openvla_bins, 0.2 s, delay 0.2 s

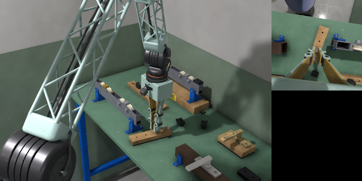R 87 155 1579, 0 86 51, -55 -42 72, 12. Base. Camera 991, 0 -86 -50

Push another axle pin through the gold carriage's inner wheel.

122 107 118 123 131 121 0 128 128 128
